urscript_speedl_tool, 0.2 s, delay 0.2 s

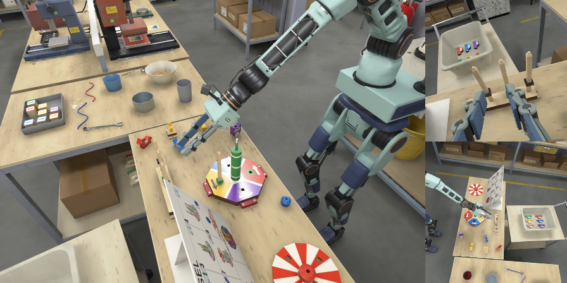R -101 562 588, -73 63 -28, -36 0 93, 34. Base. Camera 743, -2 68 73, 100 3 0

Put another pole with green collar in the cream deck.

speedl(in_tool([-0.035, 0.028, 0.098, 0.00, 0.04, -0.01]), a=5)
rq_move(192)
set_base([0.000, 0.000, 0.00])
